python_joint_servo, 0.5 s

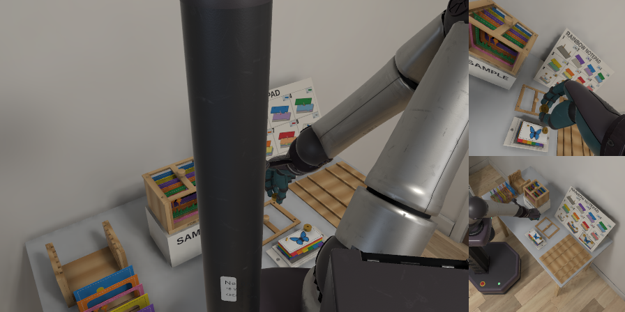R joints 38 35 53 131 52 -14 -83, 439 111 192, -1 0 -100, 88 48 -1, 15, tips 15 33 125, 24 63 126, 7 63 125, -10 41 59, -22 41 53. Torso joints 735. Base. Camera -286 121 811, 81 10 -57, 12 -99 -1
arm.servo_j([0.669, 0.607, 0.932, 2.286, 0.915, -0.242, -1.445])
arm.gripper.move(0.015)
arm.move_thumb(0.015, 0.033, 0.125)
arm.move_index(0.024, 0.063, 0.126)
arm.move_middle(0.007, 0.063, 0.125)
arm.move_ring(-0.010, 0.041, 0.059)
arm.move_little(-0.022, 0.041, 0.053)
torso.move(0.735)
base.move(0.000, 0.000, 0.000)

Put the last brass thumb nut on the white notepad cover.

arm.servo_j([0.623, 0.821, 0.693, 1.956, 0.306, 0.551, -1.891])
arm.gripper.move(0.001)
arm.move_thumb(0.015, 0.040, 0.123)
arm.move_index(0.024, 0.060, 0.124)
arm.move_middle(0.006, 0.059, 0.124)
arm.move_ring(-0.010, 0.042, 0.059)
arm.move_little(-0.021, 0.041, 0.053)
